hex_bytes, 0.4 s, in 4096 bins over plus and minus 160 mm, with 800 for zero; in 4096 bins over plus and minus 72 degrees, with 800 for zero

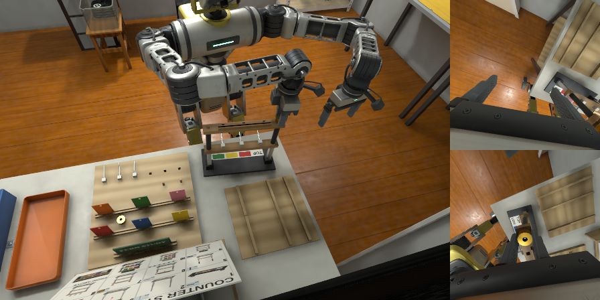R 198 626 555, 1 100 -1, 9 -1 -100, 27. L 395 644 579, 0 100 0, -92 0 -39, 110. Base. Camera 898, 2 83 56, 100 -3 0

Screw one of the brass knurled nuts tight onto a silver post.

7FF8038117F57F9D28D2E800800800800800800000800800800
